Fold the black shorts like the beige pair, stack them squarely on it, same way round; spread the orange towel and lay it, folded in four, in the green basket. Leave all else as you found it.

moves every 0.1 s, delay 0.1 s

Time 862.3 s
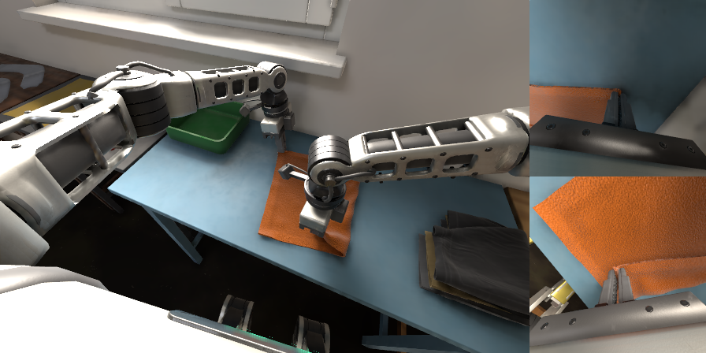C552 R530610296511599494548500588005e590531284 L513610361519598492538500592002e451544317 E514552

R505484498504500507500e520488488 Le500501500
R506484497504500507500
R507485497504500508500
R508487497504499509500
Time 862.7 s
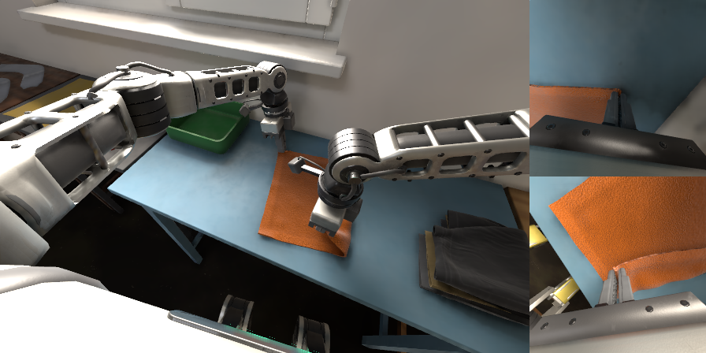C552 R532604296501600499548500588005e598527279 L513610361519598492538500592002e451544317 E514552

R509489497505499509500
R509490497505498510500
R511491496505498510500
R513492496505498510500
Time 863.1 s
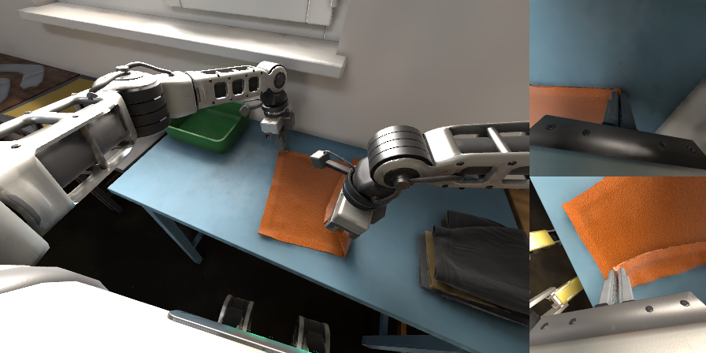C552 R536599294488599506546500589005e609526270 L513610361519598492538500592002e450544317 E514552

R514493496505498511500
R514493496505498511500
R515494495506498511500
R515496495506498511500
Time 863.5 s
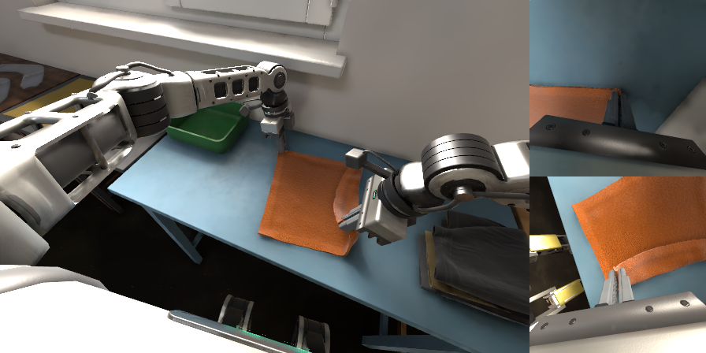C552 R542595292470594514543500590005e623528250 L513610361519598492538500592002e450544317 E514552

R516499495505497512500
R516501494504497512500
R517504494504497511500
R517507494504497511500
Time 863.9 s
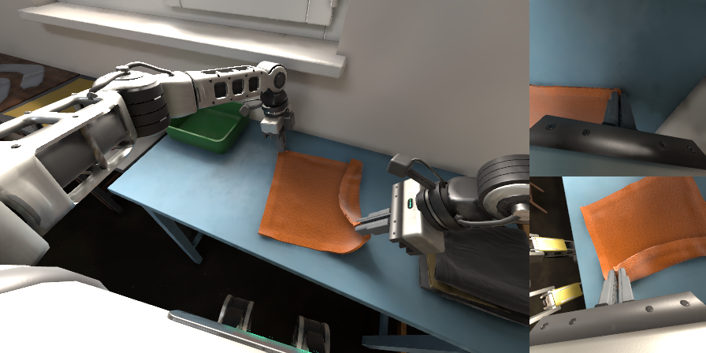C552 R548595290455587519540501592005e628530236 L513610361519598492538500592002e450544317 E514552

R517509495505497511500
R517510495505497510500
R516511495504496509500
R515511495503496508500
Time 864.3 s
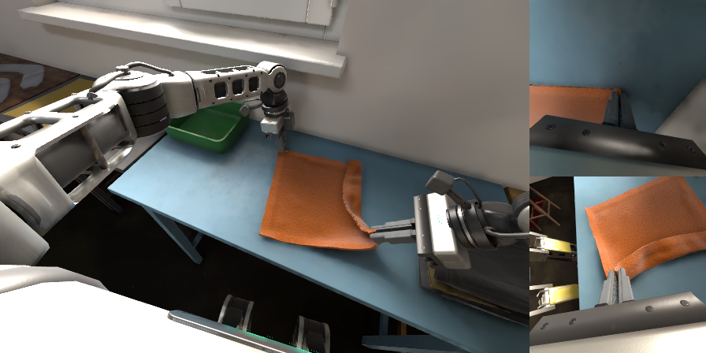C552 R556598288441578522536501593005e630532222 L513610361519598492538500592002e450544317 E514552

R514513496503497507500
R513514496503497506500
R512515496503497506500
R510514496502497505500
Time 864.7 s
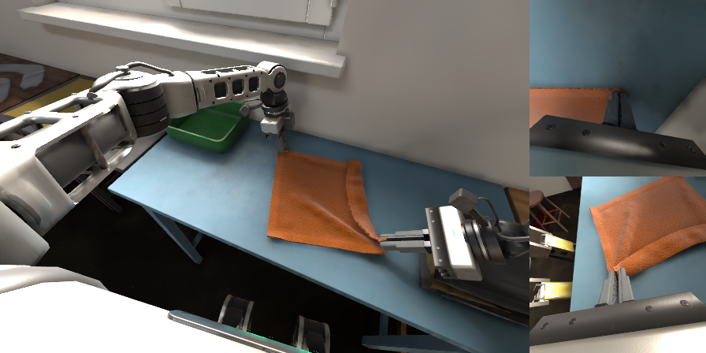C552 R562605286431569523531500595005e630534216 L513610361519598492538500592002e450544317 E514552

R506509498
hold
R500500500500499500500
hold
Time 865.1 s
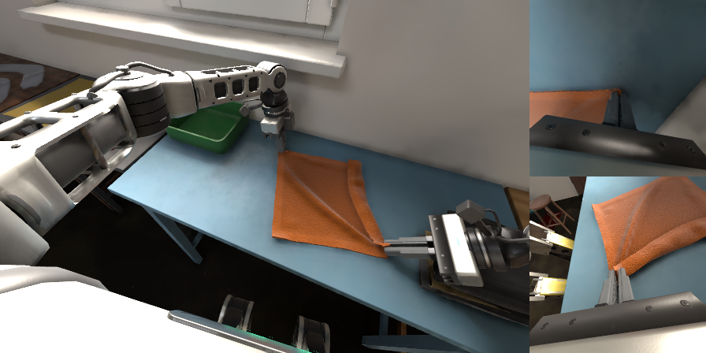C552 R565608285428566522530500596005e630535216 L513610361519598492538500592002e450544317 E514552

hold
R500500500500500500535
hold
hold
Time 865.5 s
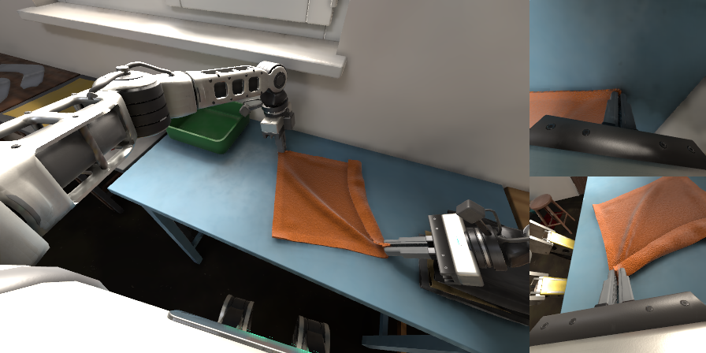C552 R565608285428566522529500596026e630535216 L513610361519598492538500592002e450544317 E514552

hold
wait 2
R501499500
R505492498500500498500
R508485498499500495500
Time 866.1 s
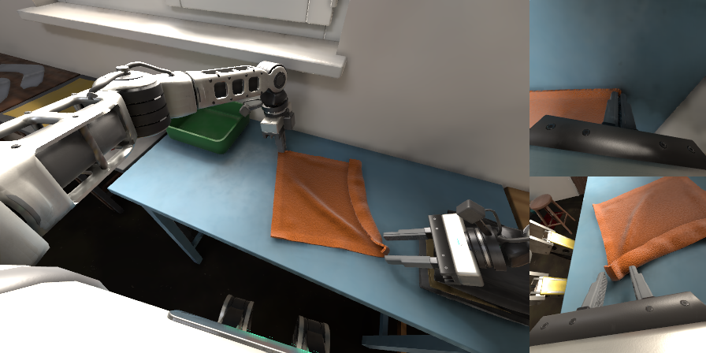C552 R565608285428566522529500596040e630535216 L513610361519598492538500592002e450544317 E514552

R506481500498499493500
R503481505498498491500
R500482510498498489500
R498483513498497488500
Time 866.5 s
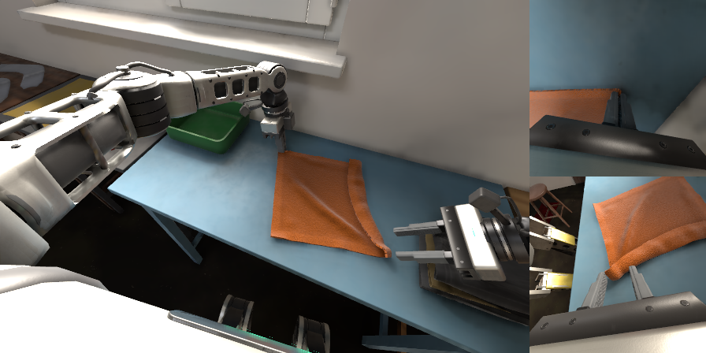C552 R567600286435573519528499596040e630532214 L513610361519598492538500592002e450544317 E514552

R497485517497497487500
R496487520497497487500e500493533
R495490523498497486500e497490538 Le500495501
R495494523499497486500
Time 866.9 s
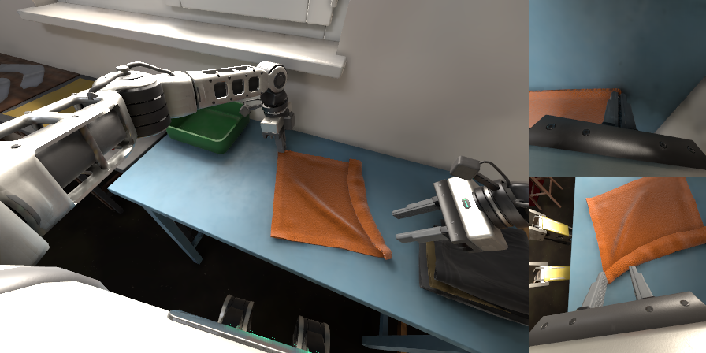C552 R566593294451586514523498597040e629529228 L513609361519598492538500592002e450543317 E514552

R494497525498497487500
R493498527498497488500
R493498528499498488500
R493498527499498489500
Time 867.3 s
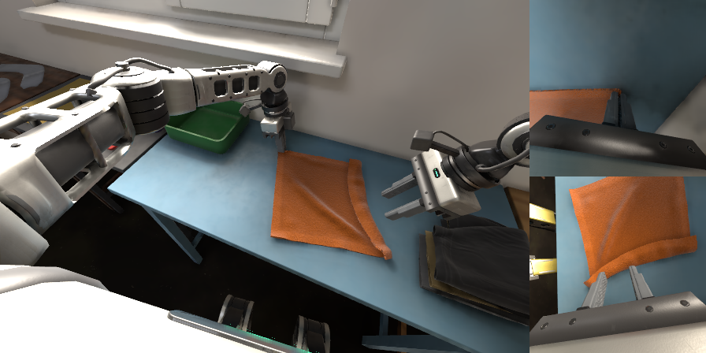C552 R564592303466593510518496598040e626527242 L513609361519598492538500592002e450542318 E514552

R493499525499498490500
R493500522499498492500
R496500513500499495500
hold
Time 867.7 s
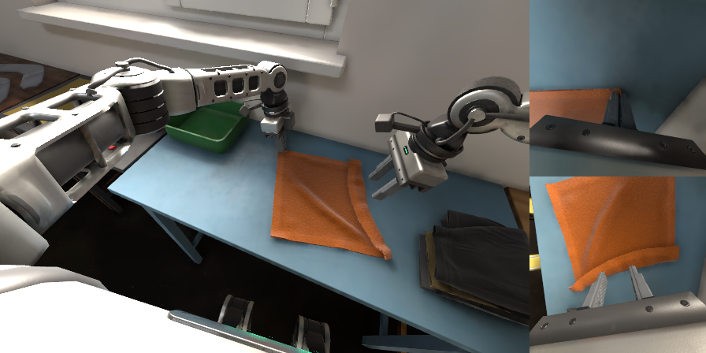C552 R560591314480598507515496599040e619525257 L513609361519598492538500592002e451542317 E514552

hold
hold
R496504503499500499540
R492509506498499497540
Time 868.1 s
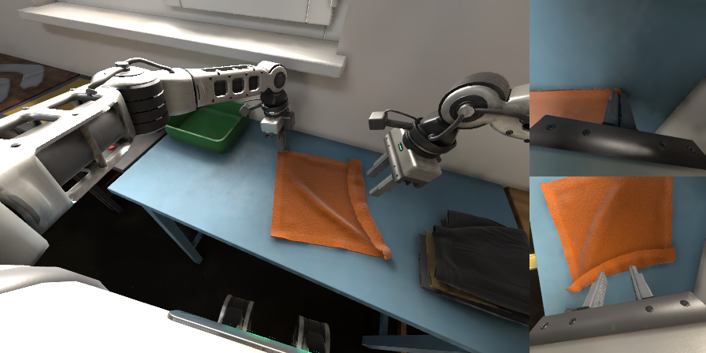C552 R560591315481598508514495599040e618524258 L513609361519598492538500592002e451542318 E514552

R490512509498499496540
R489514510498500495524
R489516509498500494500
R489518509498499494500
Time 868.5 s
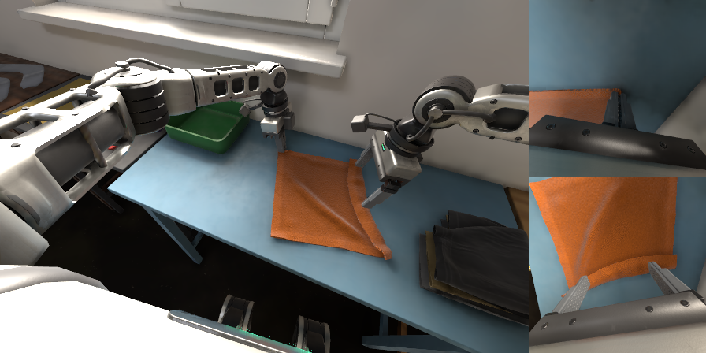C552 R556596318487599505514497599104e613525265 L513609361519598492538500592002e450542318 E514552

R489518510498499495500e481504520
R490519510498500495500e480504519
R491519509498500495500
R493518507499500495500
